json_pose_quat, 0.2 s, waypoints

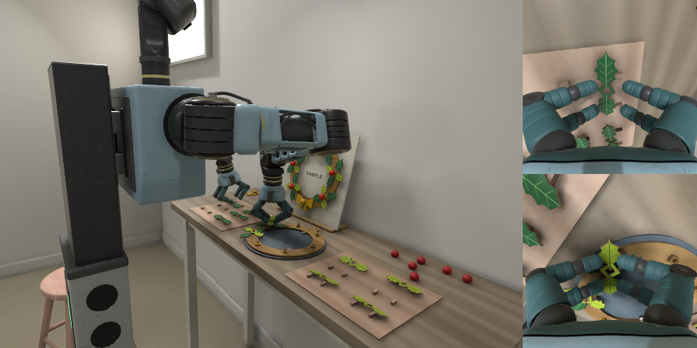R 410 37 14, 0 1 -100, 70 -71 0, 15, tips 19 -16 108, 19 16 108, -19 16 108, -19 -15 108. L 426 306 13, 25 0 -97, 97 -8 25, 27, tips 19 22 109, 19 -22 109, -19 -21 109, -19 22 109. Base. Camera -178 -749 397, 56 80 -22, 82 -57 1
{"right": {"position": [0.410, 0.037, 0.014], "rotation": [0.004, -0.925, -0.379, -0.002], "gripper": 0.015, "thumb": [0.019, -0.016, 0.108], "index": [0.019, 0.016, 0.108], "middle": [-0.019, 0.016, 0.108], "ring": [-0.019, -0.015, 0.108]}, "left": {"position": [0.426, 0.306, 0.013], "rotation": [0.087, 0.728, 0.674, 0.092], "gripper": 0.027, "thumb": [0.019, 0.022, 0.109], "index": [0.019, -0.022, 0.109], "middle": [-0.019, -0.021, 0.109], "ring": [-0.019, 0.022, 0.109]}, "base": [0.000, 0.000, 0.000]}

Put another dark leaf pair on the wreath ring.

{"right": {"position": [0.410, 0.037, 0.005], "rotation": [0.005, -0.925, -0.379, -0.003], "gripper": 0.011, "thumb": [0.019, -0.014, 0.107], "index": [0.019, 0.013, 0.107], "middle": [-0.019, 0.014, 0.107], "ring": [-0.019, -0.013, 0.107]}, "left": {"position": [0.425, 0.306, 0.000], "rotation": [0.084, 0.724, 0.679, 0.092], "gripper": 0.028, "index": [0.019, -0.022, 0.110]}}
